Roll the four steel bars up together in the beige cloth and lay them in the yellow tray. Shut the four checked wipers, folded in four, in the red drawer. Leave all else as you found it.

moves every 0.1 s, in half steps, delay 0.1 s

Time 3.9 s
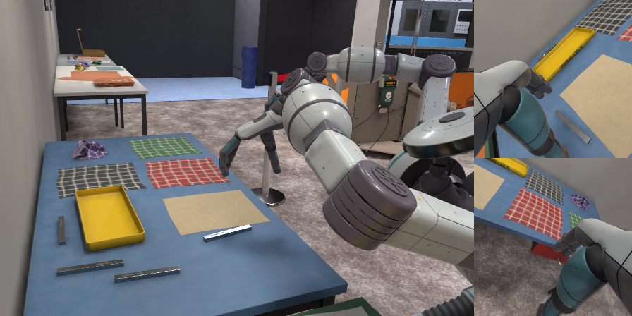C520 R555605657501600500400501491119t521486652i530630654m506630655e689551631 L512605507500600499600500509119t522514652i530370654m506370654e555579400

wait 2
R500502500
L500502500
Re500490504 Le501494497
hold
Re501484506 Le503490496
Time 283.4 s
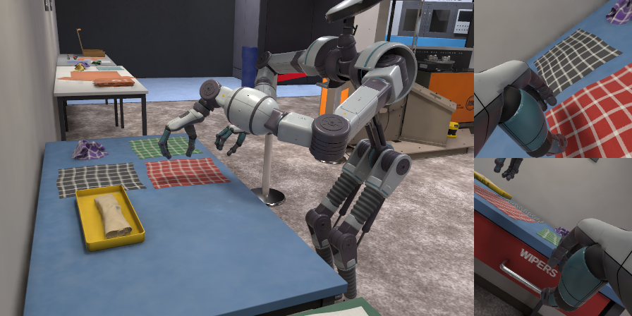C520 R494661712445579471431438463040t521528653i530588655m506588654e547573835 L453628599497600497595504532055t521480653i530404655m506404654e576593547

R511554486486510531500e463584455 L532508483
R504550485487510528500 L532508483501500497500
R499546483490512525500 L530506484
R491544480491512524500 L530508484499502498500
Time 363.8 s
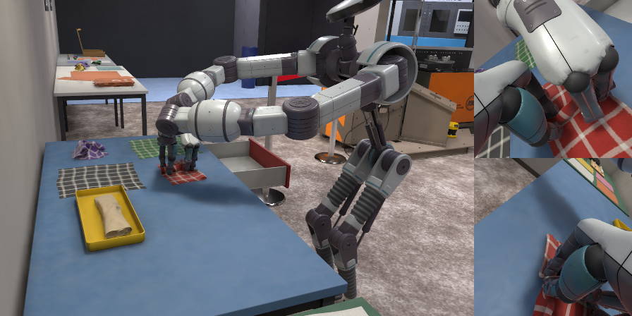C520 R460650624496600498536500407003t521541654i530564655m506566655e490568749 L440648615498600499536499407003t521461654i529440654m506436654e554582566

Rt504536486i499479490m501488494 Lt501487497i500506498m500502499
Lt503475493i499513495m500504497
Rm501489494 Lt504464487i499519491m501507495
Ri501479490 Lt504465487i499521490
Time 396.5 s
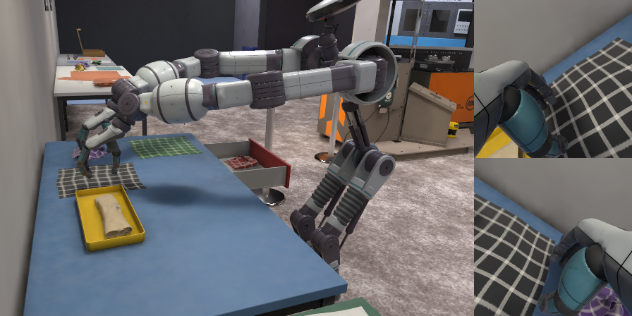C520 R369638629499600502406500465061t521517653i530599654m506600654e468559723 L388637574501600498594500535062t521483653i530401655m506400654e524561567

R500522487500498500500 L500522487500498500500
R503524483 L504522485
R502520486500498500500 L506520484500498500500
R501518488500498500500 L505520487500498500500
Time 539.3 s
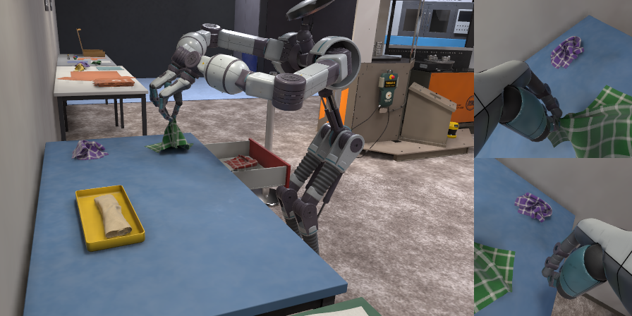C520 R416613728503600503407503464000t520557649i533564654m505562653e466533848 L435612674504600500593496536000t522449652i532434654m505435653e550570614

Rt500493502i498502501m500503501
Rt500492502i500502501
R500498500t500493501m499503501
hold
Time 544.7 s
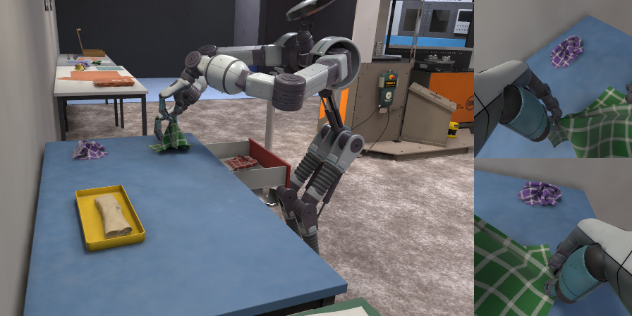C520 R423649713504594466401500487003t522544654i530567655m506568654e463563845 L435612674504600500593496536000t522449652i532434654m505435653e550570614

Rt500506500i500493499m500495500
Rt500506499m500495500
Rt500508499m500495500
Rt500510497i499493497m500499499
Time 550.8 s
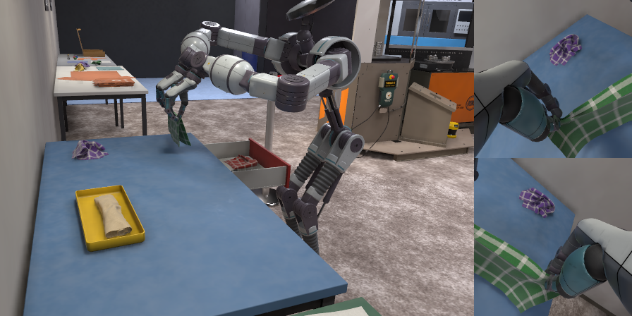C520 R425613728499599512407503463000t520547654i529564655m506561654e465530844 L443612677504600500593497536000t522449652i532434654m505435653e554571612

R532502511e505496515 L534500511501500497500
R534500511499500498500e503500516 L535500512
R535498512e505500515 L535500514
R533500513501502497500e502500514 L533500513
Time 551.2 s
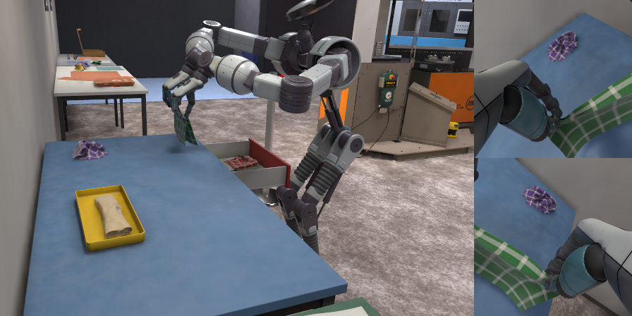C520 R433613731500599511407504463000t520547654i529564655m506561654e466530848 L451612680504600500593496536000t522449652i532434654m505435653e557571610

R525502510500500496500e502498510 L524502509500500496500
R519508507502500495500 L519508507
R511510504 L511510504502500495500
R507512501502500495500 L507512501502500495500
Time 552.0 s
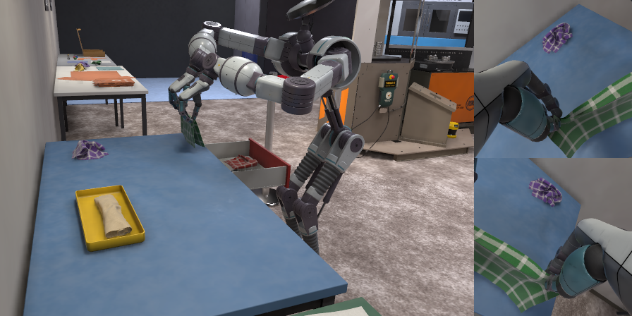C520 R437616733505599512407509464000t520547654i529564655m506561654e466531848 L455615682509600502593491535000t522449652i532434654m505435653e557572610

R484512494503500496500 L484514494501500497500
R484514494 L484514494501500497500
R484514494501500497500 L484512494501500497500
R485514496501500497500 L485514496501500497500
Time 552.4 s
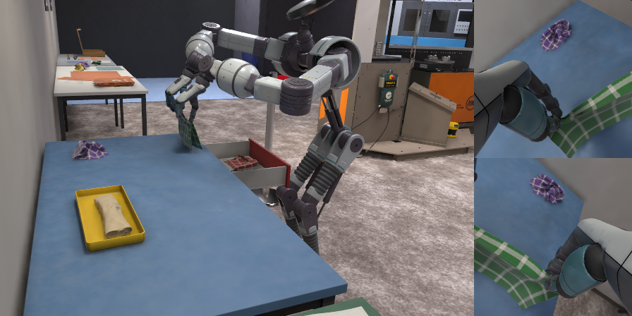C520 R434619732507599514407512464000t520547654i529564655m506561654e465533846 L452618680512599503593488535000t522449652i532434654m505435653e556573611

R484512494501500497500e497500488 L485514496501500497500e491498504
R483512492501500497500e496498486 L484514494501500497500
R480510492501500497500 L480510492501498497500
R480512494500500496500 L480510492501500497500
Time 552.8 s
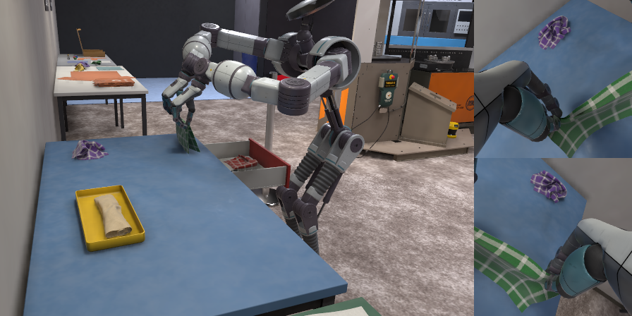C520 R431622730509598515408514464000t520547654i529564655m506561654e464533843 L448621679514599504592485535000t522449652i532434654m505435653e553574613

R479512492500500496500 L478510491501500497500
R479512492501500497500 L477512493501500497500
R478510491501500497500 L477512493503500496500
R479510492501500497500 L479512492503500496500
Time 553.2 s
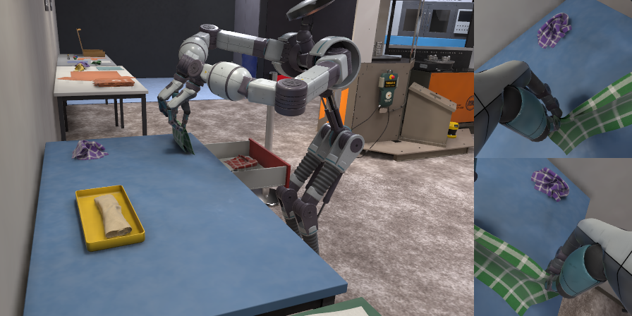C520 R426625729512598516408517465000t520547654i529564655m506561654e463535840 L444624678517598504592483535000t522448652i532434654m505435653e551575615

R479510492501500497500 L480510490501500497500
R479512492501500497500 L480512492501500497500
R479512492502500495500e495502480 L479512492500500496500
R479514492502500495500e495502480 L479514492502500495500
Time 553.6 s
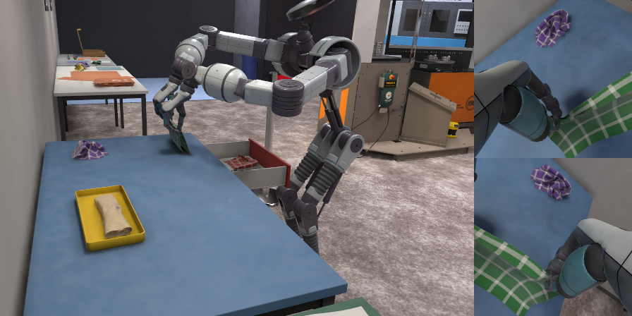C520 R422627727515597517409520465000t520547654i529564655m506561654e462537836 L440626676520598506591479535000t522448652i532434654m505435653e548575617

R479514492502500495500e495506480 L479514492502500495500
R480516492502500495500 L480516494502500495500
R478512491502500495500 L479512492503500496500
R480514494502500495500 L480516492502500495500
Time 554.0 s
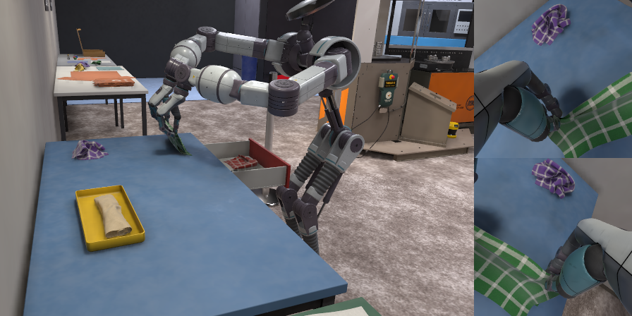C520 R418630725520596519410525465000t520547654i529564655m506561654e461539831 L435629674524597508590475535000t522448652i532434654m505435653e545576619

R479512492500500496500 L479514492502500495500
R480514492500500496500 L480512494500500496500
R489510496501500497500 L489510496
L497502499500500500500
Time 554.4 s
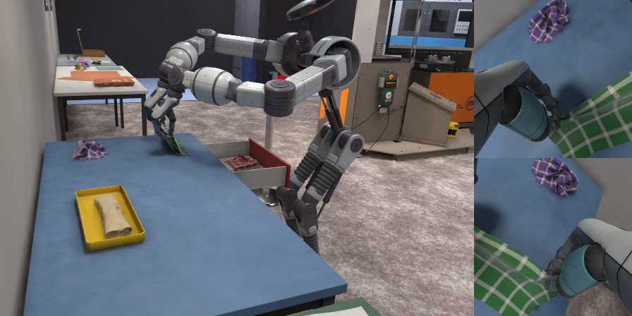C520 R413633723523595520411529465000t520547654i529564655m506561654e460541828 L431632672528596509589471534000t521448652i532434654m505435653e541577622

hold
L502498499
hold
R498502501
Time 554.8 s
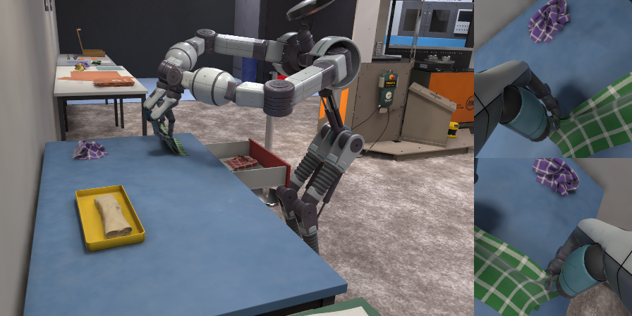C520 R414633724523595520411529465000t520547654i529564655m506561654e460541828 L431632672528596509589471534000t521448652i532434654m505435653e542577622

L497502499
R496502502 Le497492499
hold
hold
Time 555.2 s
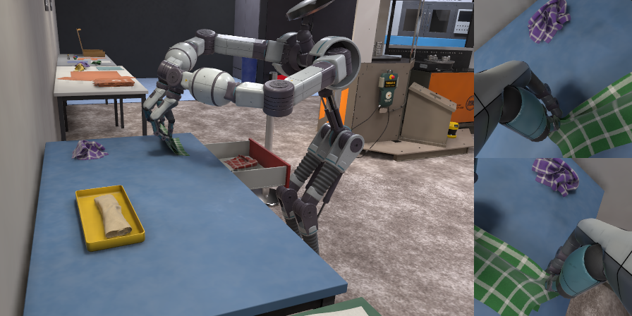C520 R413633724523595520411529465000t520547654i529564655m506561654e460541828 L431632672527596509589471534000t521448652i532434654m505435653e541576622

L500500500
hold
R495496498501500502500 L495494498
R487484495498500505500 L487484495498500505500
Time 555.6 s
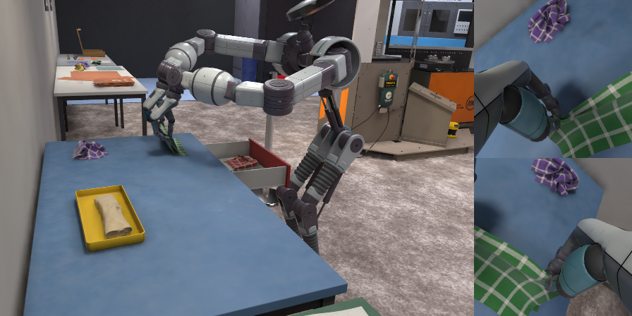C520 R413633724523595520411528466000t520547654i529564655m506561654e460541828 L430632672528596509589471534000t521448652i532434654m505435653e541576622

R480476492495500509500e501484497 L479476492496500511500
R479474492496500511500 L477474493496500511500
R479474492496500511500 L476474491496500511500
R478476491496500511500 L478478491496500511500
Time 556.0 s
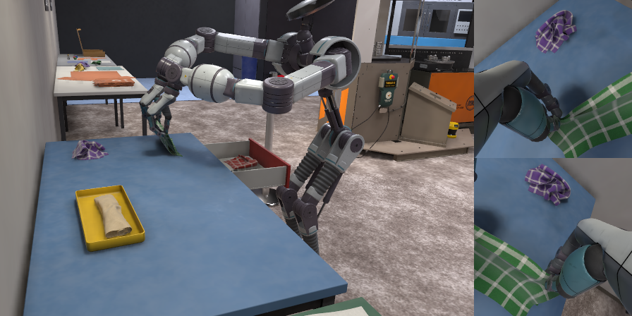C520 R408628722516597517409521465000t520547654i529564655m506561654e460538828 L425626670520598506591479535000t521448652i532434654m505435653e540574622

R476476491496500511500 L479478492496500511500
R476476491496500511500 L479476492496500511500
R477476493496500511500 L477474493496500511500
R479476492496500511500 L476476491496500511500
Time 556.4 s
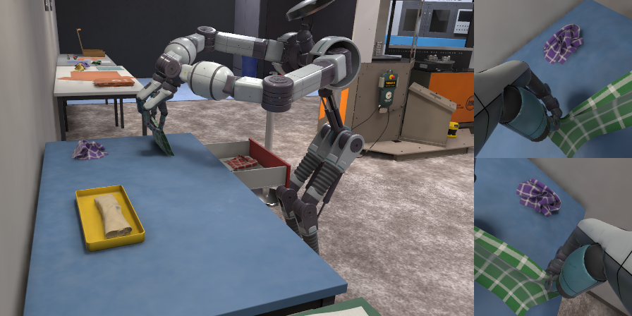C520 R402622720508599514407513464000t520547654i529564655m506561654e461537828 L420621668513599503593487535000t521448652i532434654m505435653e540572622

R476478491496500511500 L476478491496500511500
R475482490496500511500e500488491 L473482491496498511500
R472484489496500511500 L472484489496498511500
R472484489497500512500 L472484489494500512500
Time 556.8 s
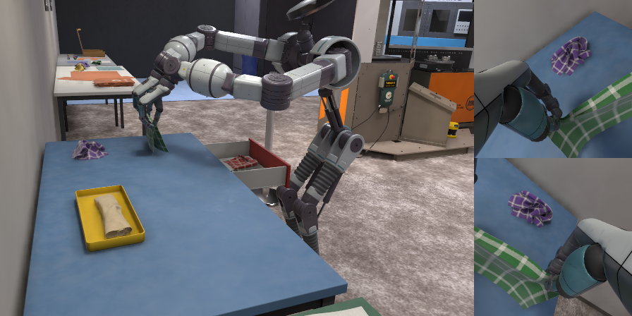C520 R396618717501599511407505464000t520547654i529564655m506561654e461535827 L414617666505600500593495536000t521448652i532434654m505435653e539571623

R473486491497500512500 L472486489495500513500
R473484491494500512500 L472482489497500512500
R472484491494500512500 L473482491496500511500e496492500
R472484491496500511500 L473484491494500512500e494490501
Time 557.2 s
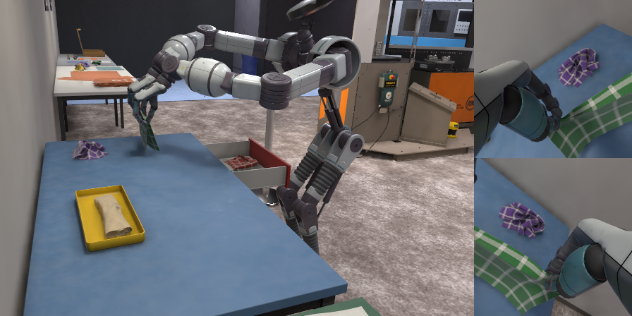C520 R390615715492599508407496464000t520547654i529564655m506561654e460535826 L408613663497600497593504536000t521448652i532434654m505435653e538570624

R473486491496500511500 L475490490494500512500
R476490491496500511500 L476490491496500511500
R481500493496500511500e499498494 L481500493498500510500
R481500493496500511500e499498494 L481502493496500511500
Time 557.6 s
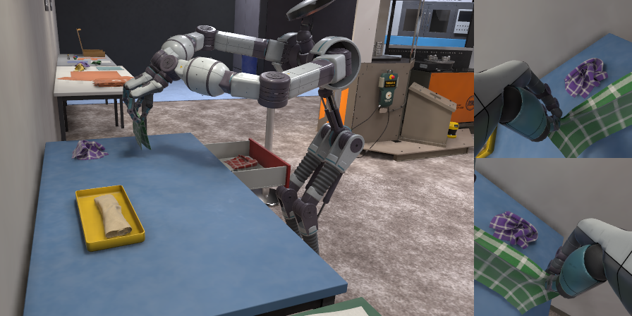C520 R385613713485599505407488464000t520547654i529564655m506561654e460536824 L402612661490599494593512536000t521448652i532434654m505435653e537570624

R481498493496500511500 L481500493496500511500
R481502493496500511500 L481502493496500511500
R484504494496500511500 L484502494496500511500
R491506495497500508500 L490506498497500508500
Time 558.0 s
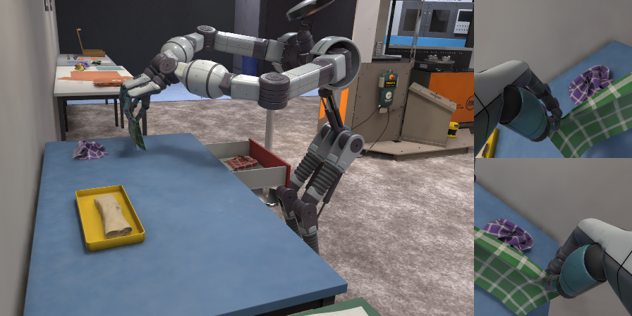C520 R380613711477597502409479465000t520547654i529564655m506561654e460537824 L398612660482598491591520535000t521448652i532434654m505435653e537572625

R499510498497500508500 L497510499497500508500
R503510501497500508500 L504512500497500508500
R508512503496500506500 L508512503499500507500
R511510504498500505500 L511510504498500505500
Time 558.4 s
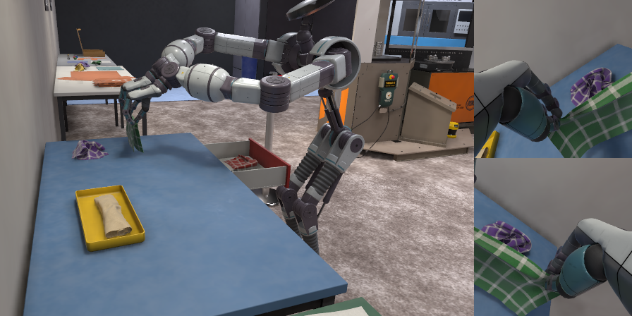C520 R381615711473596500410475465000t520547654i529564655m506561654e460539825 L398614660477597490590525535000t521448652i532434654m505435653e539574624

R512512507 L515512504
R514514507499500503500 L516512506499500503500
R516514506 L516512506
R518512505 L516512506
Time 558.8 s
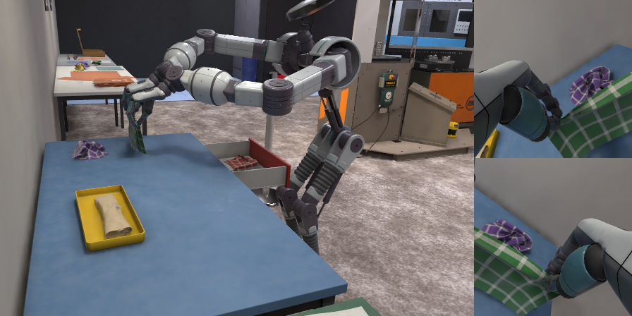C520 R384618712471596500410472466000t520547654i529564655m506561654e460541828 L401617661475596489590527534000t521448652i532434654m505435653e541577622

R516510506499500503500e502498510 L516512506499500503500e509502491
R514510507 L516512506
R516510506 L516510506
R517510508500500500500 L516508506
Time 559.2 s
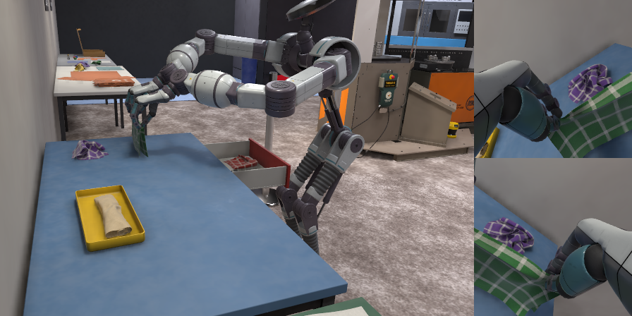C520 R387620713469595499411471466000t520547654i529564655m506561654e460542830 L405619662474596488589529534000t521448652i532434654m505435653e544578620

R519512507 L519510507500500500500
R519508507499500503500 L519508507
R520504508 L519504507499500503500
R521504508 L521502508
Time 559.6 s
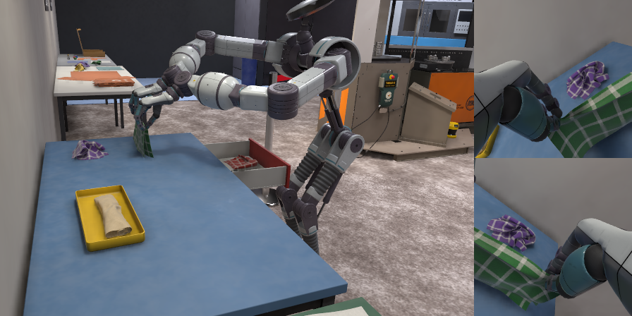C520 R391622715468595498411470466000t520547654i529564655m506561654e461543833 L409621664473595488589530534000t521448652i532434654m505435653e546579619

R521506508 L523504507
R521506508e502498510 L520506506
R520506508e502496510 L520506508
R519504507e502498510 L520506508
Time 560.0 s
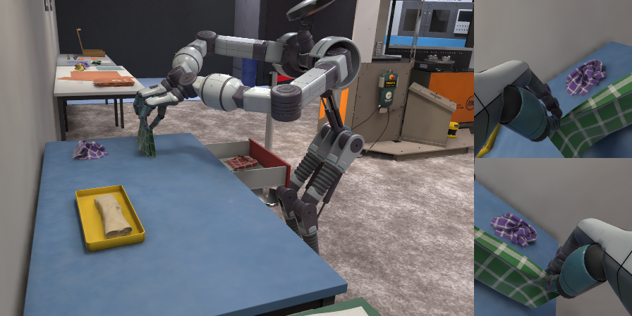C520 R396623717468595498411469466000t520547654i529564655m506561654e461543835 L413622665472595488589530534000t521448652i532434654m505435653e549580617

R520506508501500502500e502502508 L521506508
R521504508e502500510 L520504506
R516506506 L515504504
R508502503
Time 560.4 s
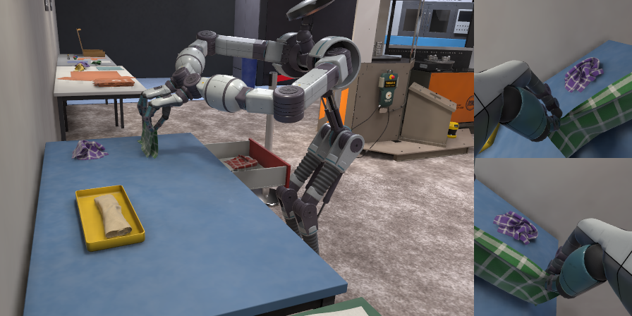C520 R400624719467594498411469466000t520547654i529564655m506561654e462543837 L418623667472595488589530534000t521448652i532434654m505435653e551581616

L501500502500500500500
hold
L500500500
hold
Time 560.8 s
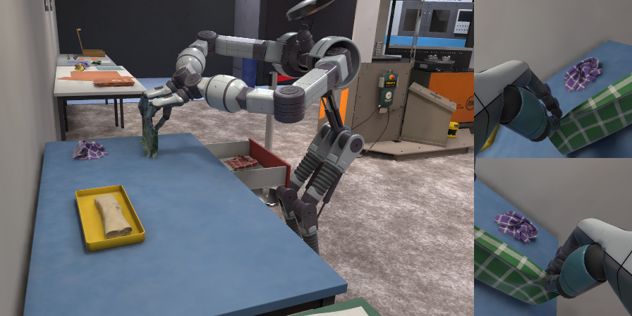C520 R400624719467594499411469466000t520547654i529564655m506561654e462543837 L418623667472595488589530534000t521448652i532434654m505435653e551581616

hold
R502498499
hold
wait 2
R503506501499500503500 L505506502499500503500
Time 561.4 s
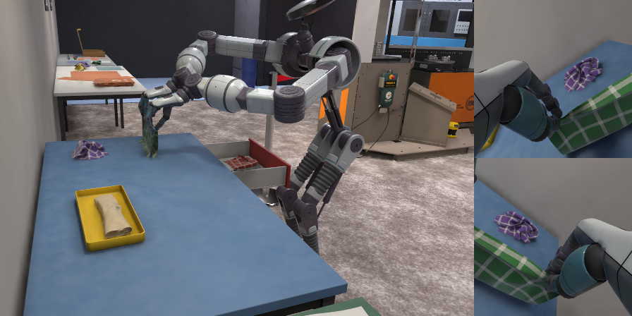C520 R400624718467594499411469466000t520547654i529564655m506561654e462543837 L418623667472595488589530534000t521448652i532434654m505435653e551581616

R505512502497500504500 L511512504498500505500
R507518501497500504500 L511516504498500505500
R507516501498500505500 L511514504498500505500
R508516503498500505500 L511516504498500505500e509506496
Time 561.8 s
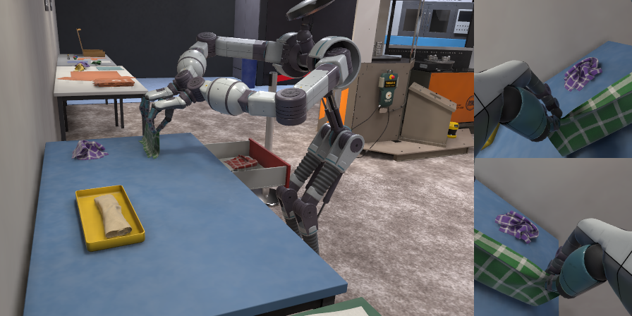C520 R401626719464593497412466466000t520547654i529564655m506561654e462546838 L420625668469594486588534534000t521448652i532434654m505435653e554584615

R508516503498500505500 L512516503498500505500
R511516504498500505500 L513516505498500505500
R512518506498500505500 L516518506498500505500
R512518506498500505500e501510506 L516518506498500505500
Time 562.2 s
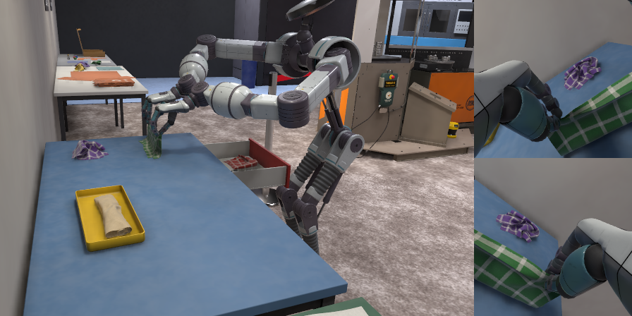C520 R403630720461592496414462467000t520547654i529564655m506561654e462550839 L422629669465593485586538533000t521448652i532434654m505435653e556586614

R513518505498500505500e500508500 L513516505498500505500
R513516505498500505500 L513518505498500505500
R513518505498500505500 L515518504498498505500
R513520505498500505500 L516518506498498505500
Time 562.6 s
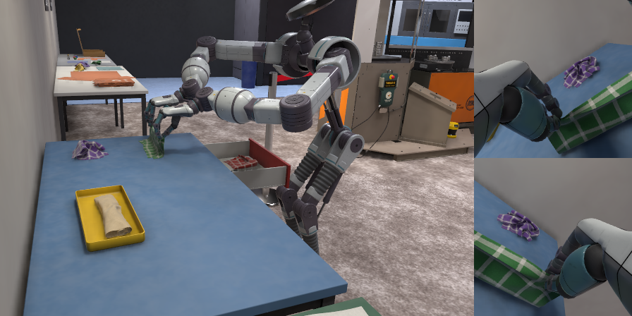C520 R406634721457590494415458467000t520547654i529564655m506561654e462552840 L425633670461591483585542533000t521448652i532434654m505435653e559590614

R512518506499500507500 L516518506496500506500
R512518506499500507500 L516518506496500506500
R513520505498500505500 L513518505499500507500e512510497
R513518505496500506500 L514518507499500507500
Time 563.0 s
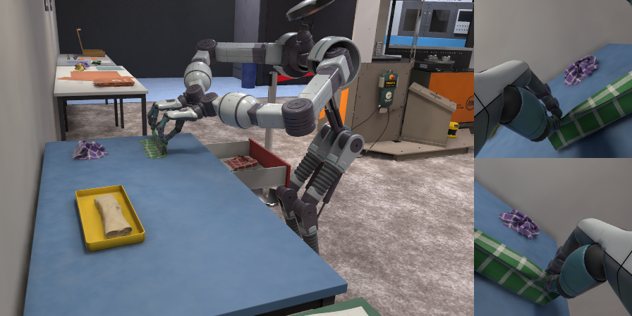C520 R409637722453588493417453468000t520547654i529564655m506561654e462556841 L428636671457589482582547532000t521448652i532434654m505435653e561593614

R513518505496500506500 L514518507496500506500
R513518505499500507500e501514502 L513518505498500505500
R511516504499500507500e500512496 L512516503498500505500
R510516502498500505500e500512496 L512518503498500505500
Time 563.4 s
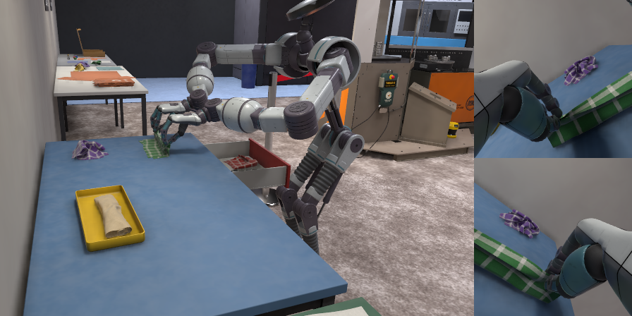C520 R411641723449585491420449469000t520547654i529564655m506561654e463560842 L431640672453586480580551531000t521448652i532434654m505435653e564596614

R510516502497500504500 L511516504498500505500
R509516505498500505500 L511516504498500505500
R510516506 L512516506498500505500
R511516504498500505500 L511516504497500504500
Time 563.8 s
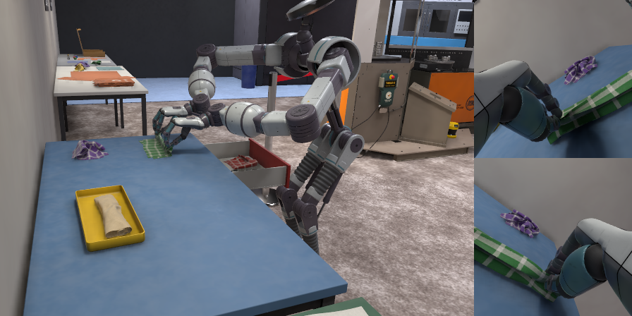C520 R413644724446584490422446470000t520547654i529564655m506561654e463563842 L433643673450584479578554530000t521448652i532434654m505435653e566599614

R510514502 L510514502497500504500
R505510502499500503500 L505510502499500503500
hold
hold
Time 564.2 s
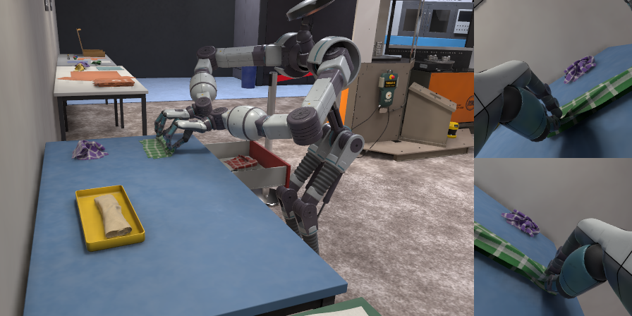C520 R414646724444582489423444470000t520547654i529564655m506561654e463565842 L435645674449583478577556530000t521448652i532434654m505435653e567601614

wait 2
R503500501 L502500499t504474489
Rt504525490i500486494m500499497 L503500501t503484493i498509495m501502498
R503500501501500502500t502504497i501506500m500512500 L503500501t501503499i498495499m501491500
R503500501t501489499i501515500m500516501 L503500501501500502500t500516501i498485501m501485501
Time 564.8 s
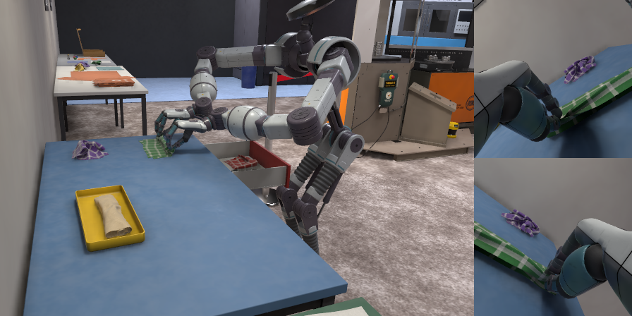C520 R415646724444582489423444470000t521548653i529566656m506564653e463565842 L435645674449583478577556530000t521448651i531432653m506432653e567601614

R504500500t501484500i500518500m500516501 L504500500t500519503i499485502m500485502
R504500503t500484501i500515499m500512501 L504500500498500501500t500516502
R504500503498500501500t500493500i500506499 L503498501498500501500t500506501
R503500501t500499500 Li500499500m500499500
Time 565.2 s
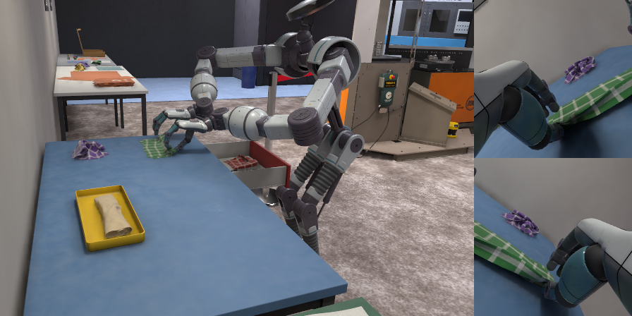C520 R415646724444582489423443470028t521533653i530583655m506581654e463566843 L436645674448582478577557529028t521466653i530418655m506418655e568601614

R503500501i500499500 L503500501
R504500500 L503500501m500501500
R503502501501500502500
hold
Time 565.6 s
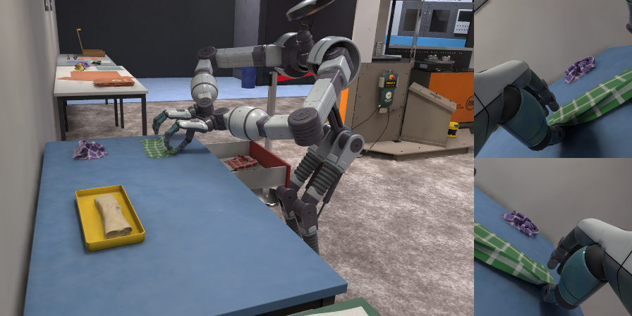C520 R416646724443582489424443470029t522533653i530582654m506583655e463566843 L436645674448582478577557529029t521467654i530417655m506417655e568601614

hold
hold
hold
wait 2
R511498504499500498500e500492504 L511498504
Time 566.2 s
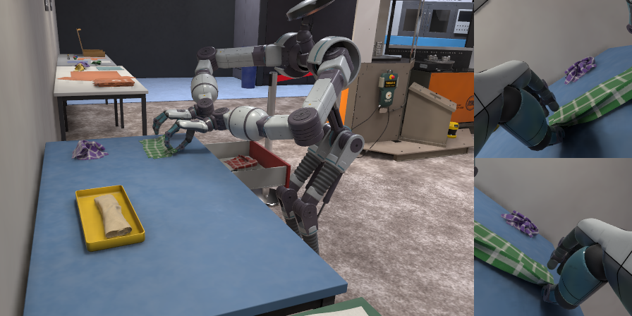C520 R416646725443581489424442470028t522533653i530582654m506583655e463566843 L436645674448582478577557529028t521467654i530417655m506418655e568601614

R520498508e502494510 L519498507
R525498510497498499500e504498514 L524498509
R524498509497498499500 L524500509
R524500509499498498500 L524502509e506498495
